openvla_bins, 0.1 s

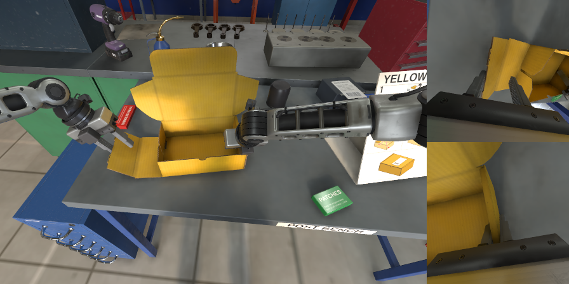R 81 8 625, -5 20 98, 99 -9 7, 9. L -270 13 568, 40 56 72, 91 -34 -24, 50. Base. Head 0 49. Camera 500, 0 -66 -75

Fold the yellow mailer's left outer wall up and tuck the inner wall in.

128 128 128 128 128 128 16 128 127 128 127 128 129 24 128 128 128 128 128
